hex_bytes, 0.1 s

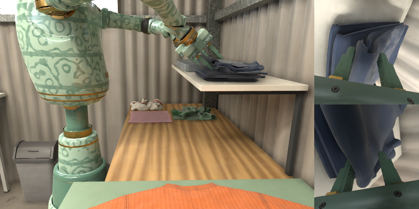R 217 48 899, 75 65 10, 65 -76 2, 40. L 208 49 1107, 75 66 -7, 67 -75 2, 40. Base. Camera 1229, 0 23 97, 100 0 0

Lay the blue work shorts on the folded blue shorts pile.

8028057F280F80180386D7FE8067EE80F800800878800800800
